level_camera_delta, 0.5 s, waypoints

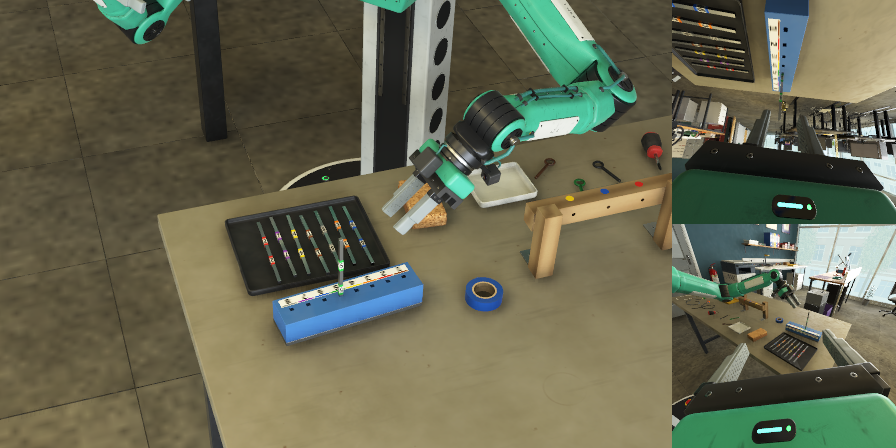R -301 934 1701, 78 18 -60, -56 -24 -79, 110. L 96 1086 1294, -69 66 -29, 32 -8 -94, 40. Camera 2074, 0 65 76, 100 0 0

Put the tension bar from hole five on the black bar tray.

R500500501500500500500 L442545484515494485500
